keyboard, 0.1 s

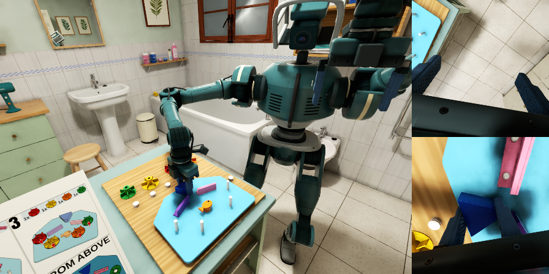R -95 484 511, 0 100 0, 69 0 -73, 40. L 296 143 396, 0 100 0, 90 0 -43, 110. Base. Camera 527, -2 48 88, 100 5 0

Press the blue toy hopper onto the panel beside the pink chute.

R> r1 x10
